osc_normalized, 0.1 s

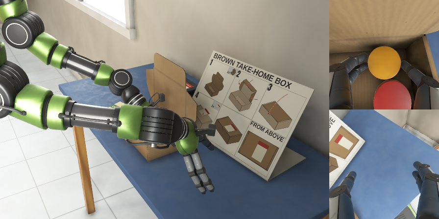R 597 -318 950, 53 -10 -84, -45 -87 -18, 126, tips 0 -73 145, 12 72 146, -12 72 146. L 575 13 858, 57 5 -82, 8 -100 0, 72, tips 0 45 145, 12 -44 146, -12 -43 147. Base. Camera 282 -988 1528, 25 84 -49, 96 -29 -1

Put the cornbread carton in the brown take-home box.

[0.000, 0.000, 0.000, 0.000, 0.000, 0.000, -1.00, 0.000, 0.000, 0.000, 0.000, 0.000, 0.000, 0.000, 0.000, 0.000, -0.001, -0.004, 0.047, 0.000, 0.000, 0.000, -0.16, 0.000, 0.000, 0.000, 0.000, 0.000, 0.000, 0.000, 0.000, 0.000, 0.000, 0.000, 0.000]
